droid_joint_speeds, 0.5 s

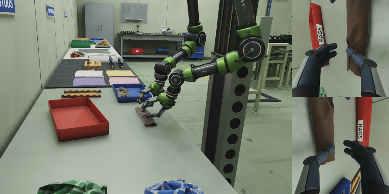R joints -33 -26 95 2 -53 15, 353 -66 876, 76 30 -58, 58 10 81, 22, tips 0 -22 146, 12 16 147, -12 17 147. L joints -32 -27 95 3 -53 12, 354 67 876, 75 -32 -58, -58 10 -81, 23, tips 0 23 148, 12 -16 147, -12 -16 147. Torso joints 830. Base. Camera 637 1257 1316, -22 -93 -29, -98 21 4

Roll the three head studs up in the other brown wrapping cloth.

[0.09, 0.08, -0.11, 0.05, 0.01, -0.12, 0.87, 0.000, 0.004, -0.001, 0.000, 0.000, 0.000, 0.000, 0.000, 0.000, 0.07, 0.08, -0.11, 0.02, 0.03, -0.08, 0.87, 0.000, -0.006, -0.001, 0.000, 0.000, 0.000, 0.000, 0.000, 0.000, 0.000, 0.000, 0.000, 0.000]
